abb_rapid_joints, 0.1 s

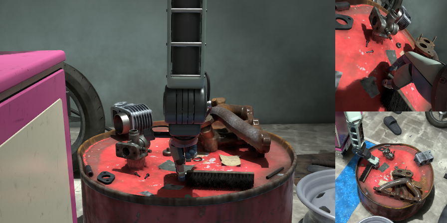R joints 46 75 2 105 -45 -36 -10, 726 -403 293, 1 -7 -100, 99 14 0, 17, tips 13 18 105, 13 60 106, 5 36 62, -9 34 55, -18 33 50. Camera -194 -415 678, 97 4 -25, 3 -100 -3
MoveAbsJ [45.7,75.5,2.1,105.0,-45.3,-36.0,-9.9], vmax, fine, tool0;
g_MoveTo 17.4;
Set_thumb [12.6,18.2,104.6];
Set_index [12.6,60.0,105.6];
Set_middle [5.2,36.5,62.2];
Set_ring [-8.5,33.9,55.4];
Set_little [-17.9,33.1,50.0];

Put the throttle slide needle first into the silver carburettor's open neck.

g_MoveTo 8.8;
Set_thumb [12.6,24.0,104.6];
Set_index [12.6,54.2,105.6];
Set_middle [5.1,36.5,62.3];
Set_ring [-8.6,34.3,55.3];
Set_little [-17.2,33.0,49.6];
